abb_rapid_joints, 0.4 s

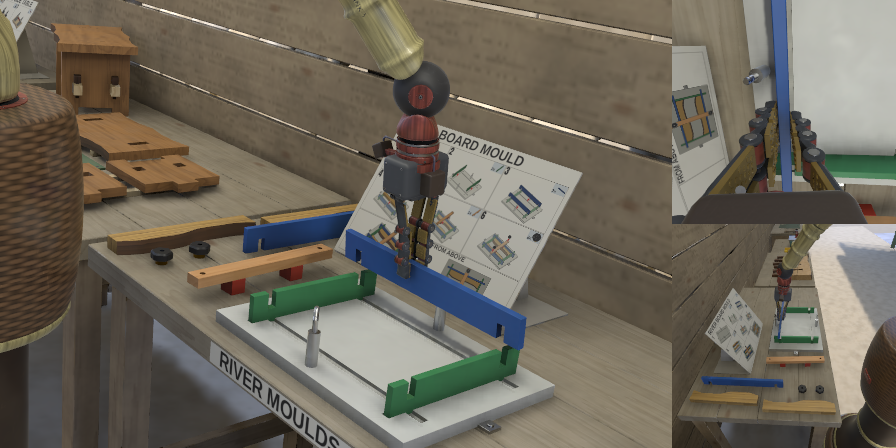R joints 43 40 35 67 8 34 45, 549 -451 961, 10 0 -99, -99 6 -10, 12. Torso joints 418. Base. Camera -473 -1311 1464, 67 67 -32, 73 -67 10
MoveAbsJ [42.7,39.8,35.1,66.8,7.5,33.9,44.8], vmax, fine, tool0;
g_MoveTo 11.6;
Set_torso [418.0];
Set_base [0.0,0.0,0.0];

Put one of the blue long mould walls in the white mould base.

MoveAbsJ [43.2,40.9,35.4,66.2,7.6,32.4,44.2], vmax, fine, tool0;
g_MoveTo 0.0;
Set_base [0.0,0.1,0.0];
